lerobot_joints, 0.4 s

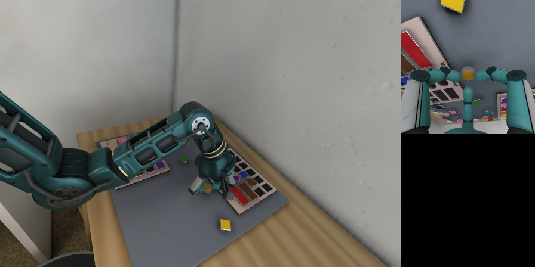R joints 6 19 100 -14 -86 -142, 528 -48 38, 5 18 -98, -73 68 9, 28, tips 0 -23 137, 20 12 136, -18 10 135. Torso joints 654. Base. Camera 283 -324 476, 47 66 -58, 86 -50 12
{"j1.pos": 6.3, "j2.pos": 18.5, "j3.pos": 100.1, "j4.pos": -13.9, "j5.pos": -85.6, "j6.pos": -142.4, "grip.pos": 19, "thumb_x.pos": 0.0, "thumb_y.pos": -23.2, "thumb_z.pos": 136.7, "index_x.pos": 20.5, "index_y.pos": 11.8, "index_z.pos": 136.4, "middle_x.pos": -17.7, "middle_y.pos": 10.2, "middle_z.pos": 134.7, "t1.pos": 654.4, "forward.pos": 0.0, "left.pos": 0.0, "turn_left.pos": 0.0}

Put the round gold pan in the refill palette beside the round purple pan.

{"j1.pos": 3.6, "j2.pos": 30.2, "j3.pos": 82.2, "j4.pos": -9.5, "j5.pos": -78.1, "j6.pos": -148.5, "grip.pos": 9, "thumb_x.pos": 0.0, "thumb_y.pos": -20.0, "thumb_z.pos": 135.2, "index_x.pos": 17.0, "index_y.pos": 9.6, "index_z.pos": 134.5, "middle_x.pos": -17.7, "middle_y.pos": 9.8, "middle_z.pos": 134.5, "t1.pos": 654.4, "forward.pos": 0.0, "left.pos": 0.0, "turn_left.pos": 0.0}
